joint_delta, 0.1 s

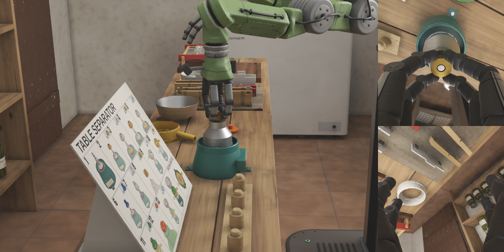R joints 10 -26 90 54 139 121 89, 541 -278 204, 34 -6 -94, 73 65 22, 126, tips 18 -71 146, 18 71 147, -18 71 147, -18 -71 147. L joints 37 -3 88 18 134 128 -154, 453 481 153, 0 0 -100, 34 -94 0, 5, tips 20 10 144, 18 -11 145, -18 -10 145, -18 11 145. Torso joints 736. Base. Camera 382 1898 594, 10 -94 -32, -100 -9 -3

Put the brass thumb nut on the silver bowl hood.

R500500500500500500500499t500501501i500500500m500500500r500499500 L500499498503503499505521t499512503i500489502m500488502r500511502 B500500500
